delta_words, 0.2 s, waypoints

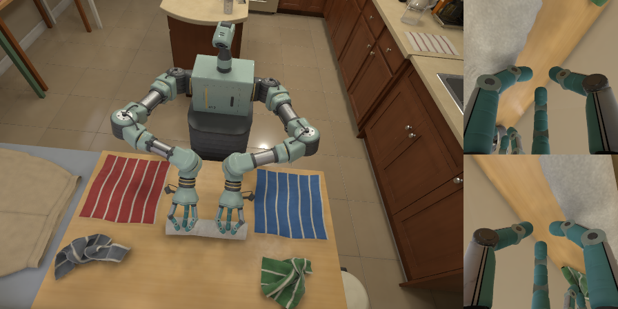R -112 897 306, -6 67 -74, 89 37 27, 24, tips 0 -20 146, 18 11 147, -17 10 147. L 52 897 299, -6 67 -74, 84 -37 -40, 24, tips 0 21 147, 18 -10 147, -17 -10 147. Base. Camera 1848, 6 82 58, 100 -7 0

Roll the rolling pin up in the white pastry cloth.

R right 2 down 2 away 23 tipaway 0 close 1t500500500i499500500m500500500 L right 2 down 1 away 23 tipaway 0 open 1t500500500i500500500m500500500
